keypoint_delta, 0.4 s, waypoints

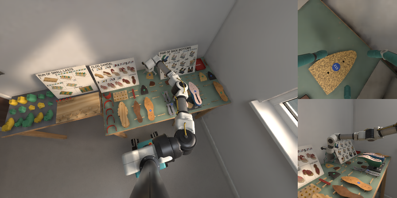R 10 1034 798, 3 91 42, 90 -21 39, 95, tips 0 -54 199, 46 27 199, -47 27 199. Base. Camera 1880, 0 91 40, 100 0 0

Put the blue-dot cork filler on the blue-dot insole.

R500521499495500497503499500t500500500i500500500m500500500 B500500500
